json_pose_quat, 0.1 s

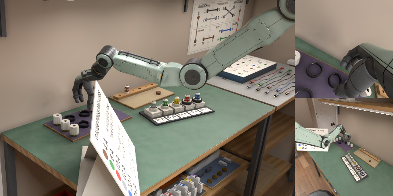R 814 125 73, 0 0 -100, 95 -31 0, 56, tips 20 19 149, 31 94 150, 8 93 149, -13 49 80. Base. Camera -130 1282 723, 45 -81 -38, -86 -51 8
{"arm": {"position": [0.814, 0.125, 0.073], "rotation": [0.000, -0.809, -0.587, -0.002], "gripper": 0.056, "thumb": [0.020, 0.019, 0.149], "index": [0.031, 0.094, 0.150], "middle": [0.008, 0.093, 0.149], "ring": [-0.013, 0.049, 0.080]}, "base": [0.000, 0.000, 0.000]}

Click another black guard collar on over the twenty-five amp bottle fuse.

{"arm": {"position": [0.814, 0.124, 0.069]}}
